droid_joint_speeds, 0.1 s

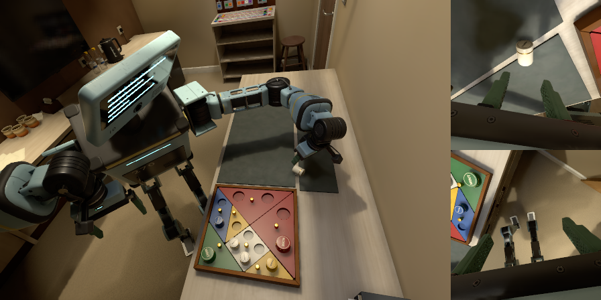R joints 154 35 -88 109 121 -99 78, 413 -128 274, 0 0 -100, 0 -100 0, 110. L joints 121 74 -84 89 102 -115 18, 422 492 102, -39 -10 -92, 1 -99 10, 50. Torso joints 332. Base. Camera 829 62 767, -67 23 -70, 48 86 -17

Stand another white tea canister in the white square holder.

[-0.02, 0.01, -0.02, 0.02, -0.01, 0.03, -0.01, 0.00, 0.61, -0.35, -1.20, -0.47, 0.38, 0.01, 0.29, 0.54, 0.011, 0.000, 0.000, 0.00]
